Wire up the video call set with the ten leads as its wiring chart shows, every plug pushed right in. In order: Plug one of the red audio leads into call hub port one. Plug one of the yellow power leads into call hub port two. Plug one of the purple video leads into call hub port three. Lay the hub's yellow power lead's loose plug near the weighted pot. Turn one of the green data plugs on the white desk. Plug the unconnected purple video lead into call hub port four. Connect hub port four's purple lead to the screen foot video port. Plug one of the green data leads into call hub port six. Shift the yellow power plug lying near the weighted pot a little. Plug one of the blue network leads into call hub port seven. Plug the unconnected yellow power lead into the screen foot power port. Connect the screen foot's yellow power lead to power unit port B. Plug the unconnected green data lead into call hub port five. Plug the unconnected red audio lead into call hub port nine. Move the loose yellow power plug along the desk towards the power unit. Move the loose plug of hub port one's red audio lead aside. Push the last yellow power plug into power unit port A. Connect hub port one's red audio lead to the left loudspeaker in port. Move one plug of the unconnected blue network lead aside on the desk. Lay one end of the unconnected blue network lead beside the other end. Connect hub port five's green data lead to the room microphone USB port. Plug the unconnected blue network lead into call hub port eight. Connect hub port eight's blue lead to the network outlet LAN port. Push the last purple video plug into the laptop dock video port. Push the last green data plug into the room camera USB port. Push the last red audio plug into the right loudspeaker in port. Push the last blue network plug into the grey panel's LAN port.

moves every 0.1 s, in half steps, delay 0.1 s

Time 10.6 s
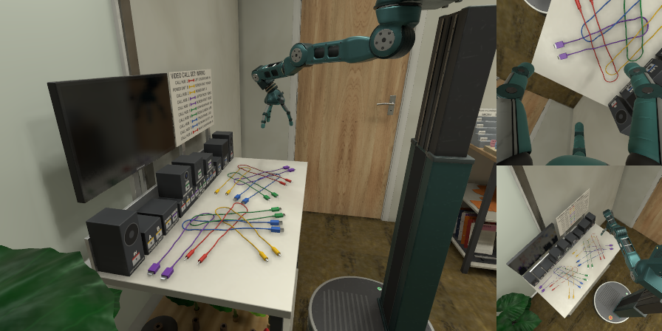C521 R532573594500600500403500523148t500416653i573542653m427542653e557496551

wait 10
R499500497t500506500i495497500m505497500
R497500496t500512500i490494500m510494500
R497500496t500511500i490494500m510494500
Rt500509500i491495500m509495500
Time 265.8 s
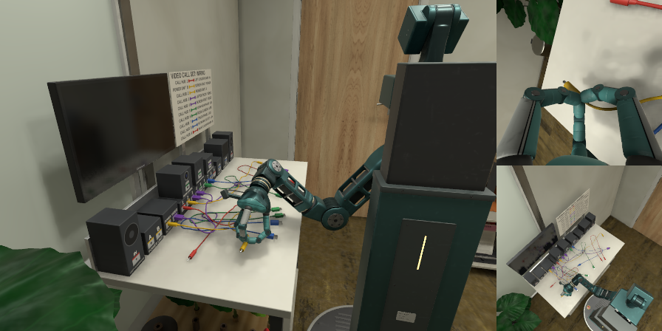C521 R497621411477582447533558575001t500494634i509505637m491505637e570623453

B443500503
B449500502
B458500502
B469500501
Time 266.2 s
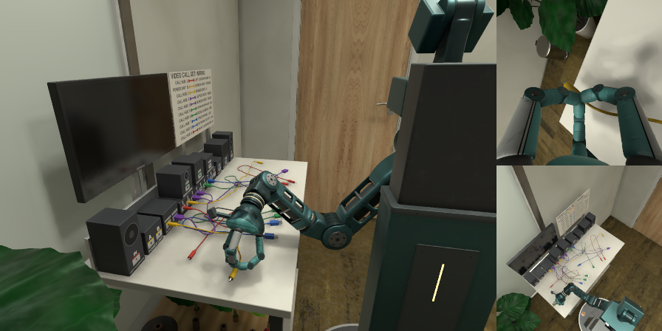C521 R491621385477582447532557575001t500494634i509505637m491505637e564623428

B483500501
hold
hold
hold
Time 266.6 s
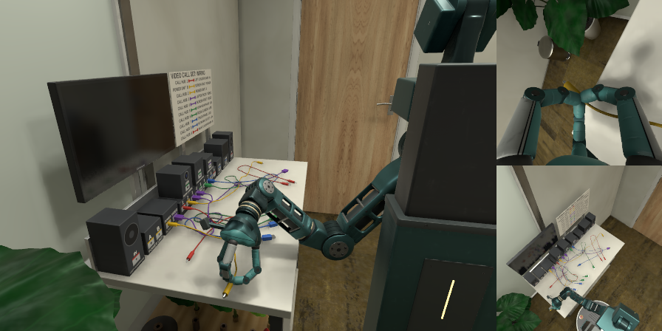C521 R490621376477582447532557575001t500494634i509505637m491505637e562623420

hold
hold
hold
hold
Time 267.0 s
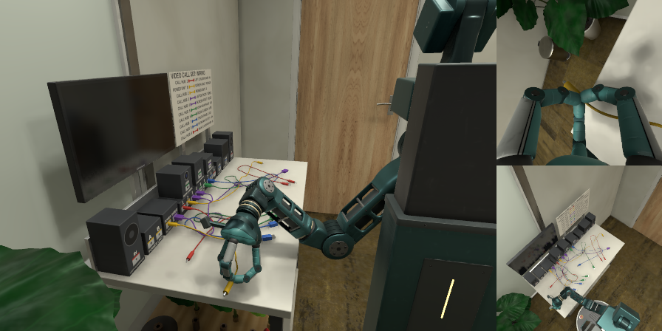C521 R490621377477582447532558575001t500494634i509505637m491505637e562623420

hold
hold
R501500503 B498500500
R501500507 B497500500
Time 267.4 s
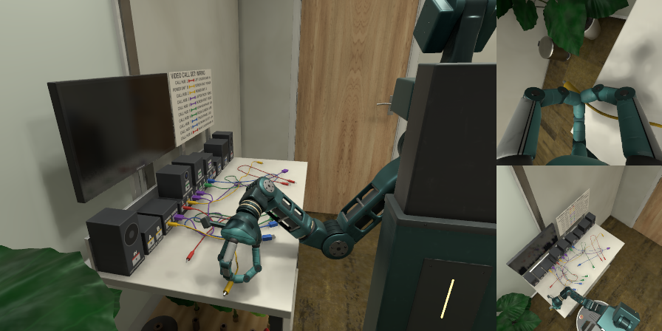C521 R490621377477582447532558575001t500494634i509505637m491505637e562623420

R503500508 B496500500
R503500508 B495500500
R503500511 B494500500
R504500513 B493500500
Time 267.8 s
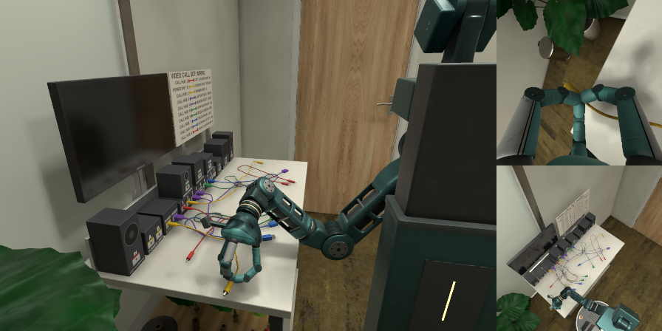C521 R490621377477582447532558575001t500494634i509505637m491505637e562623419

R503498515 B492500500
R503500517 B491500500
R503500520 B490500501
R505500521 B490500501
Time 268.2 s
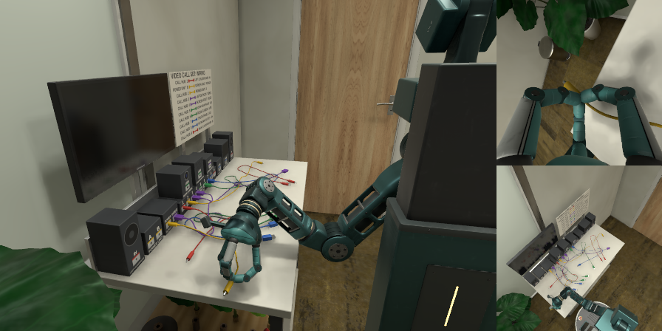C521 R490621377477582447532558575001t500494634i509505637m491505637e561624417

R505500521 B489500500
R506500523 B488500500
R505500525 B487500500
R507500526 B486500500
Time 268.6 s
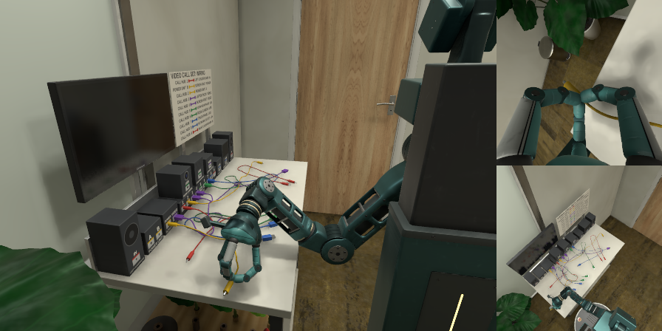C521 R490621377477582447532558575001t500494634i509505637m491505637e561624415

R507500526 B485500500
R506500528 B485500500
R507500530 B485500500
R507500530 B484500500
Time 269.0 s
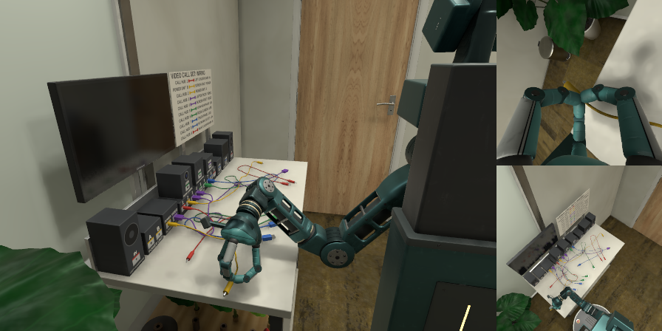C521 R490621377477582447532558575001t500494634i509505637m491505637e560624412

R506500532 B484500500
R507498530 B484500500
R509498531 B483500500
R508500533 B483500500
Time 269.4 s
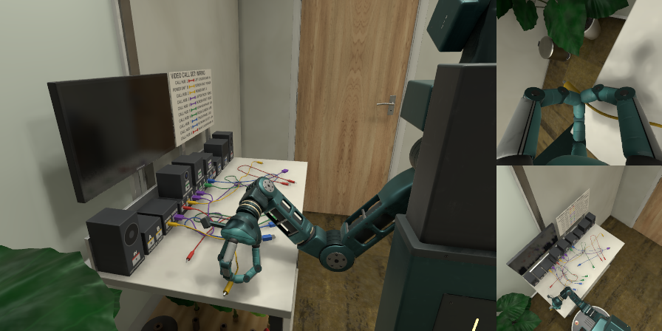C521 R490621377477582447532558575001t500494634i509505637m491505637e560624408

R507500530 B483500500
R508500533 B483500500
R508500533 B483500500
R506500532 B484500500
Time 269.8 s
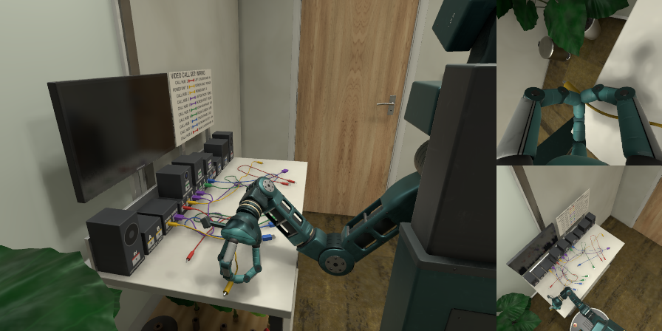C521 R490621377477582447532558575001t500494634i509505637m491505637e559624404

R507500530 B484500500
R509500531 B484500500
R507500530 B484500500
R505500530 B484500500
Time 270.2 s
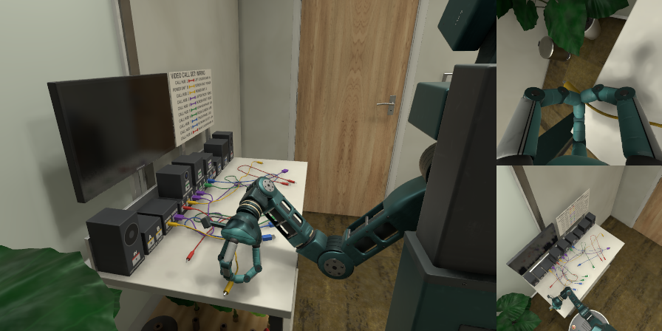C521 R490621377477582447532558575001t500494634i509505637m491505637e558624401

R506500528 B485500500
R507500526 B485500500
R506500528 B486500500
R507500526 B487500500
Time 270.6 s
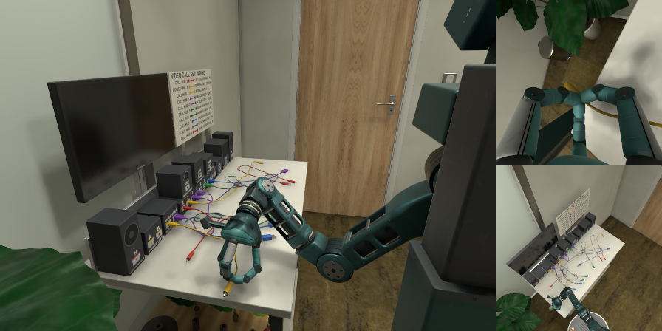C521 R490621376477582447532558575001t500494634i509505637m491505637e557623397

R506498523 B488500500
R504498522 B488500500
R503500520 B489500500
R504500518 B490500500
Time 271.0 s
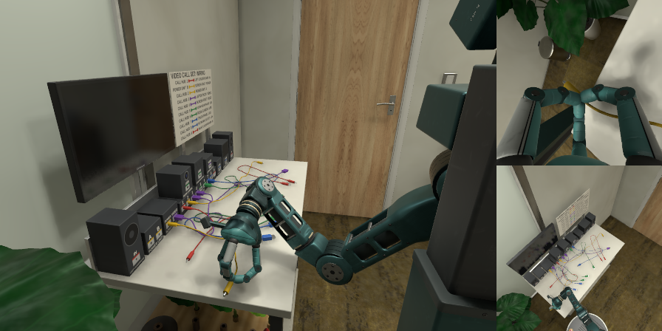C521 R490621377477582447532558575001t500494634i509505637m491505637e556622395

R504500518 B491500500
R505500516 B492500500
R504500513 B493500500
R503500513 B494500500
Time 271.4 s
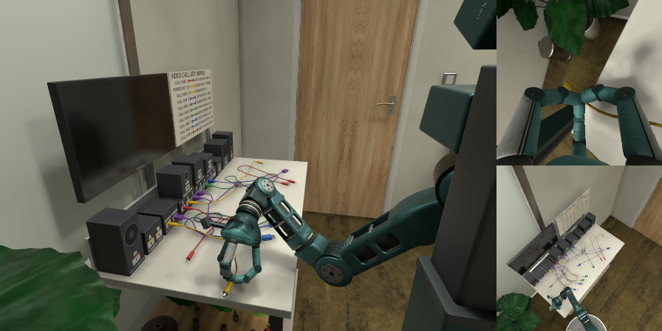C521 R490621376477582447532558575001t500494634i509505637m491505637e555622393

R502500510 B495500500
R501500507 B496500500
B497500500
R501500503
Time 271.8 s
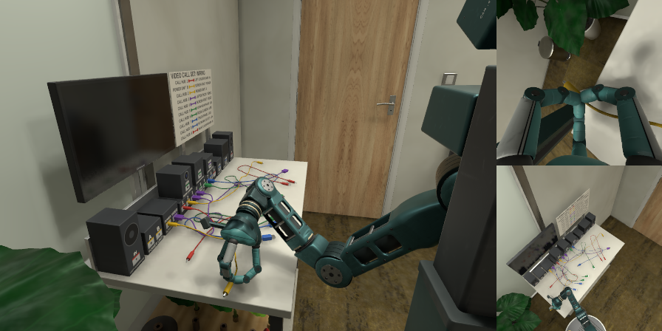C521 R490621376477582447532558575001t500494634i509505637m491505637e555621392

hold
hold
hold
hold
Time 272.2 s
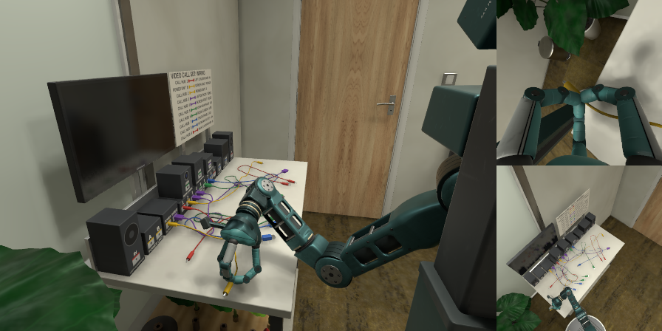C521 R490621376477582447532558575001t500494634i509505637m491505637e555621392

R495496509500508500500
R487494520500516500500
R477492536499528502500
R469488547499538502500
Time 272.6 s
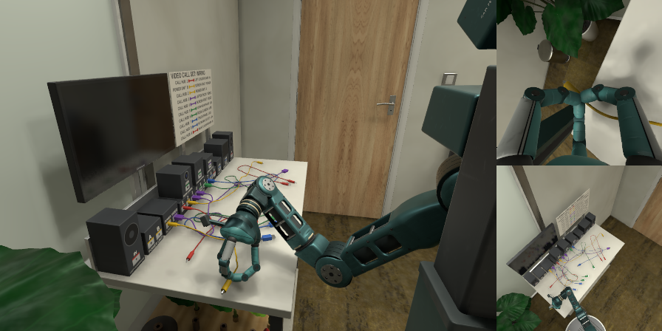C521 R488621379474582448536558573001t500494634i509505637m491505637e555621392

R466488554499544502500
R461490559498548504500
R460494560500552504500t500507496i487492489m513492489
R460498560501552503500t500508495i485491487m515491487
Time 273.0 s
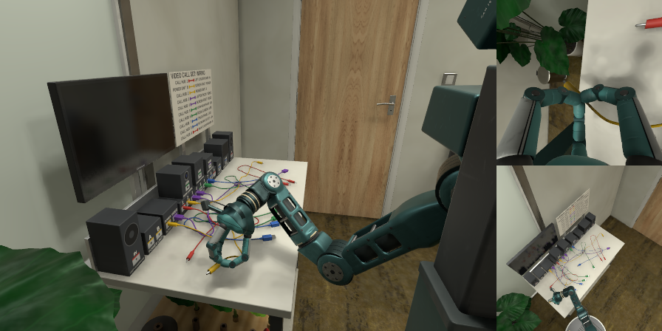C521 R480618390458581458557559557001t500494634i509505637m491505637e557622394

R460500560499550502500t500509493i483490485m516490485
R460502560499550502500t500510493m517490484
R459506558501550503500
R460510556500550504500
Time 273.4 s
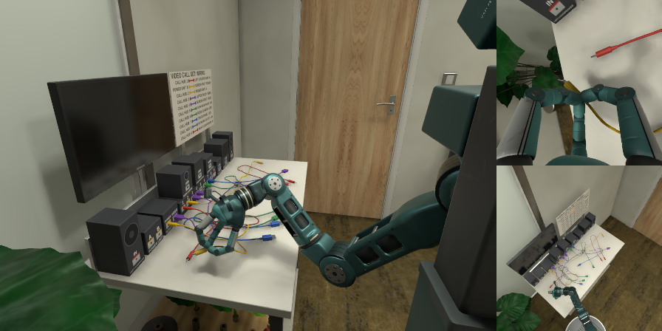C521 R471618405445580476573560531001t500495634i509505637m491505637e559623393

R460512556500550504500
R458516560501550503500
R457518559501550503500
R454522555499548502500i482490484
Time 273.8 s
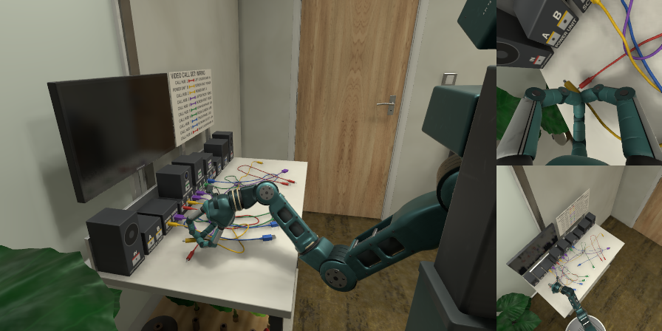C521 R462621418438579498578562502001t500495634i509505637m491505637e557623391

R452522545499538502500
R451520535502528501500
R452518523502516501500
R454514515
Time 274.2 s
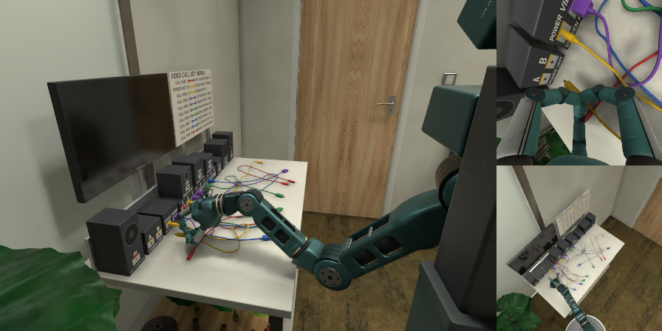C521 R451625430440578516575562479001t500495634i509505637m491505637e552620389

R465510507
R476506503
R488504501t500509494i484491486m516491486
Rt500506496i487492489m513492489
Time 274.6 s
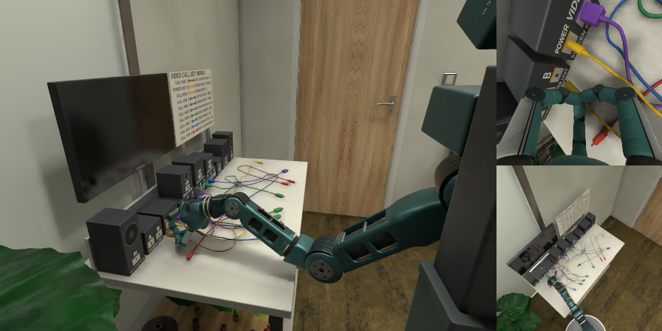C521 R444628432440578517575563478001t500495634i509505637m491505637e547616390

hold
hold
R492498503502494505500
R486496506503492511500
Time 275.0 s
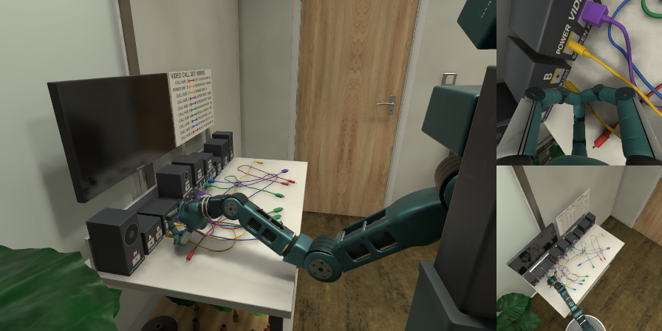C521 R443628432440578517575563478001t500495634i509505637m491505637e547616390

R488496505
R492498503501498503500
R492502498
R495506497
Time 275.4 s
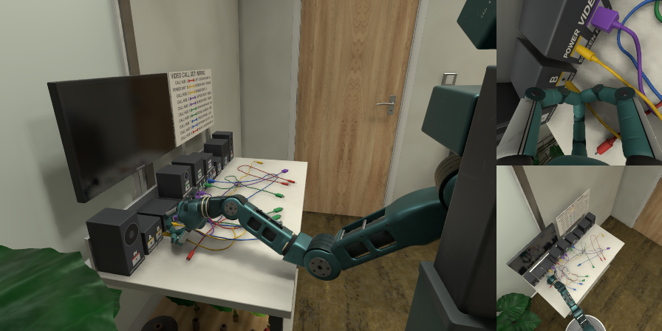C521 R440627433435574516572567482001t500495634i509505637m491505637e547615391

R495504497
R496502498
R496500500
R495498502
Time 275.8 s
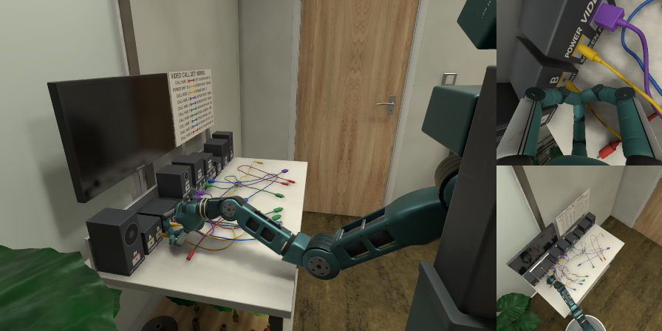C521 R439628433435574516572567482001t500495634i509505637m491505637e546614391

R495498502
Rt500508494i485491487m515491487
Rt500509494i484490486m516491486
R496498503t500510493i482490484m518490484
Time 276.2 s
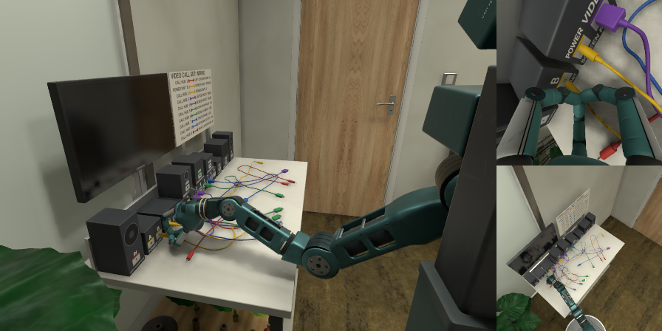C521 R439628433435574516572567482001t500495634i509505637m491505637e546614391

Rt500511492i481489482m519489482
Rt500512491i480488481m520488481
R496498503m520488480
R494496504i479488480
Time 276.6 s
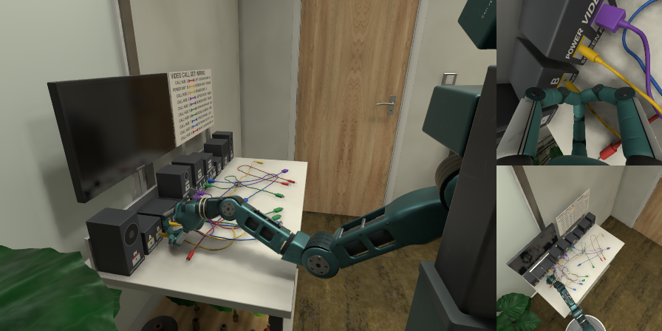C521 R439628433435575516572567482001t500495634i509505637m491505637e546614392

R489496503
R487498503
R485500503
R482500504
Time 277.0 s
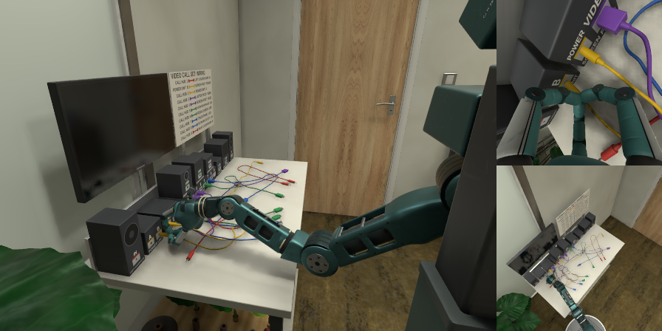C521 R438628433435575516572566482001t500495634i509505637m491505637e545613392

R480498503
R478498504
R480500503500500500500
R482498504
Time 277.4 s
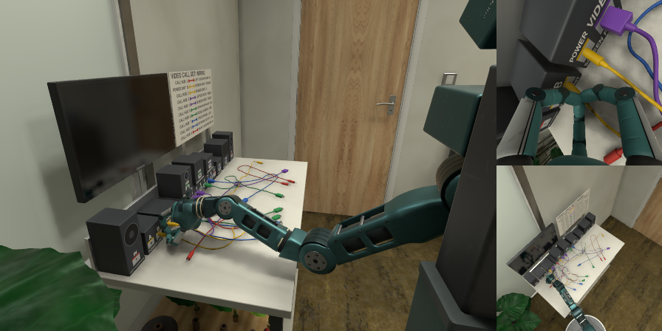C521 R437628433436575516573566482001t500495634i509505637m491505637e544611392

R482498504
hold
hold
R492498503t500509493i481489483m518489483
R500498500t500500498i491495491m509495491
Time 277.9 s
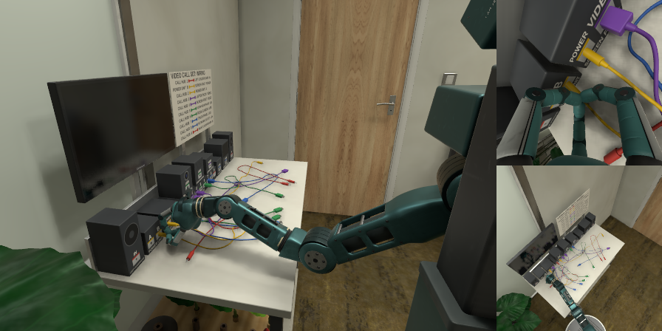C521 R437628433436575516573566482001t500495634i509505637m491505637e543611392

Rt500490502i503502498m497502498
R500498500t500486503i507504499m493504499
Ri508505500m492505500
Rt500493501m494503501
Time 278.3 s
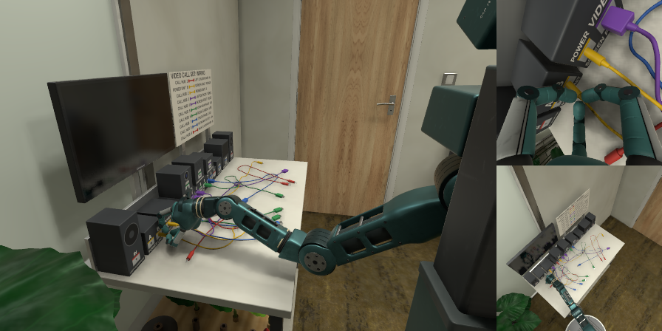C521 R437627433435574516572567482014t500484636i513507635m487507636e544612392

Rt500498500i502501501m498501501
hold
hold
R501502503
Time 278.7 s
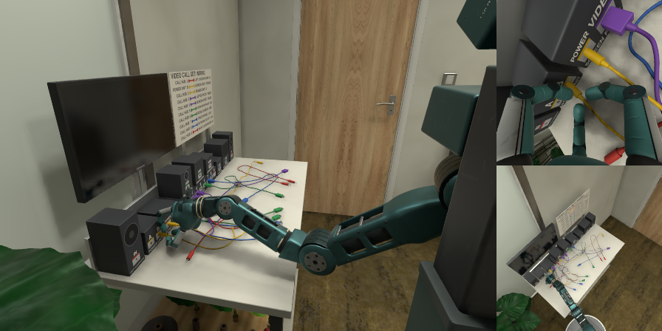C521 R437628433435575516572567482022t500481636i517510637m483510637e544612392

hold
hold
hold
R504494497
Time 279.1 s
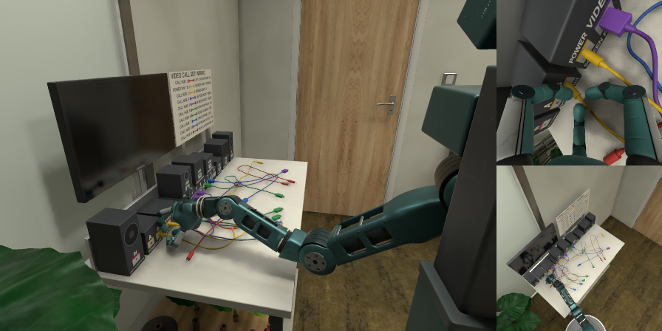C521 R437628434435575516572567482022t500481636i516509637m484509637e544612392

R508488497
R518480496
R530474493
R546466490
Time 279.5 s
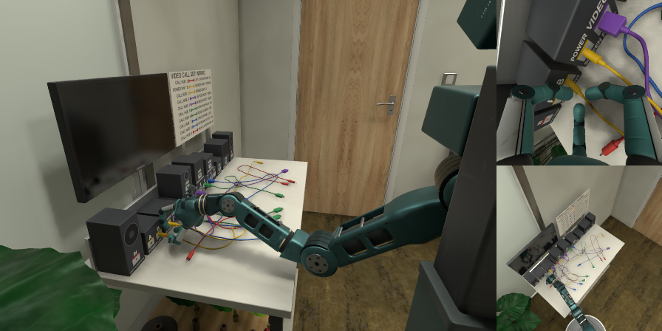C521 R440624433435574516572567482022t500481636i516509637m484509637e545613392

R558460487
R569456484
R573456484
R571460484
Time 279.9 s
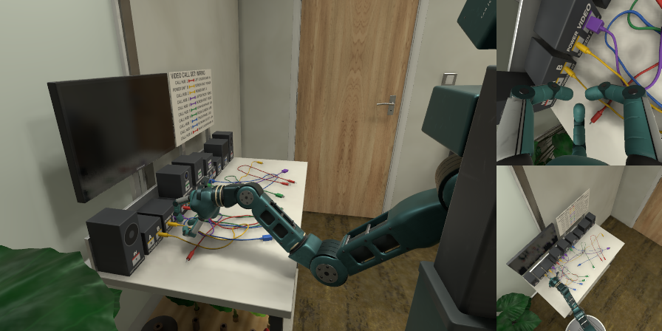C521 R453616430435574516572567482022t500481636i516509637m484509637e551619390

R564464485
R546472490
R530482495
R513492497
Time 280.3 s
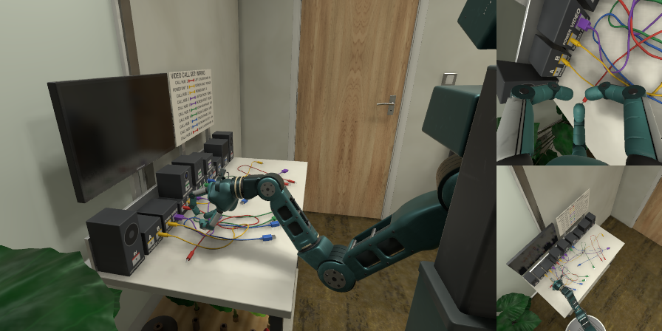C521 R465608427435574516572567482022t500481636i516509637m484509637e556623390

R503498499
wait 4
R501498498
hold
hold
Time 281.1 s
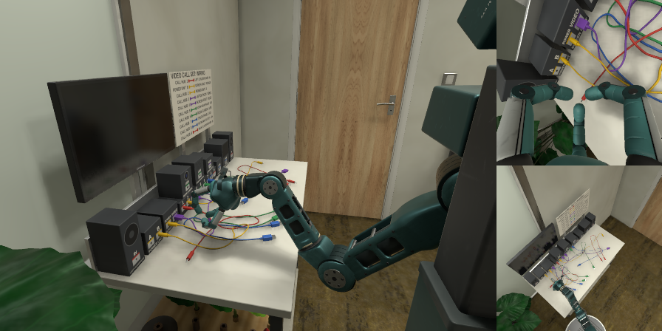C521 R466608427435575516572567482022t500481636i516509637m484509637e556623390

hold
B501500500
B506500500
B513500500
B520500500
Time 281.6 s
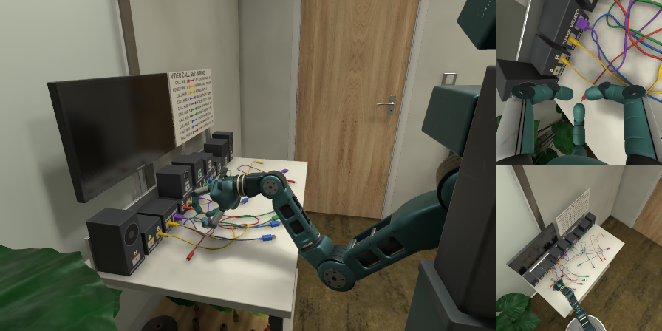C521 R466608427435575516572567482022t500481636i516509637m484509637e557623391

B526500499
B533500499
B539500499
B544500500
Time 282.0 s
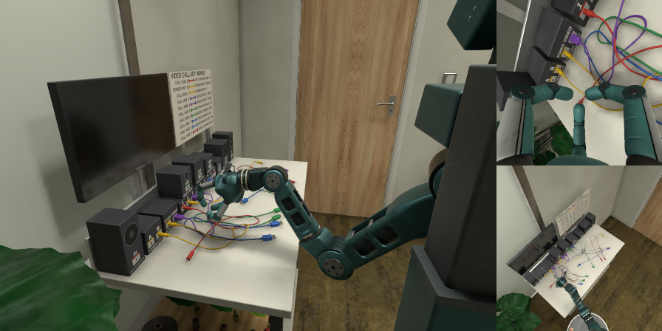C521 R469608438435575516572567482022t500481636i516509637m484509637e559623402

B549500499
B554500499
B559500499
B563500499
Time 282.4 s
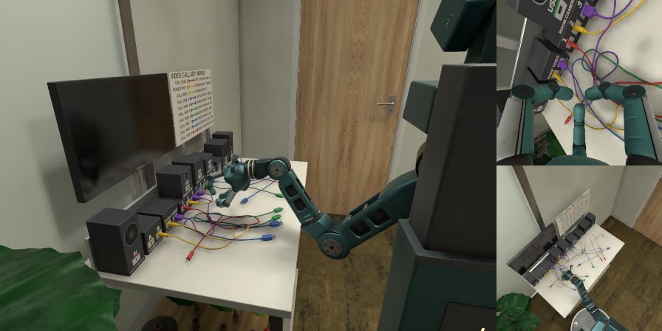C521 R474608459435575516572567482022t500481636i516509637m484509637e564623423

B565500499
B568500499
B569500499
B571500499
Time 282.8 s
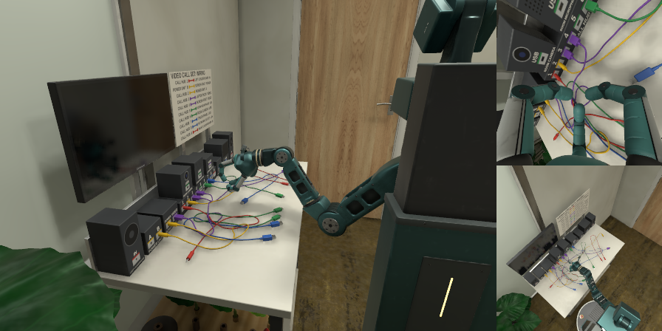C521 R480608488435575516572567481022t500481636i516509637m484509637e571623451

B572500499
B572500499
B571500499
B570500499
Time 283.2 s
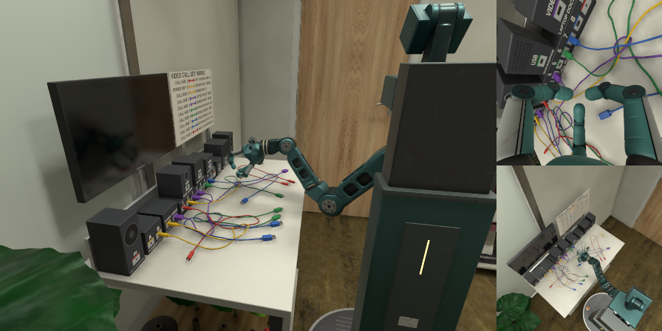C521 R488608519435575516572567481022t500481636i516509637m484509637e578623481

B568500499
B565500499
B562500499
B558500499
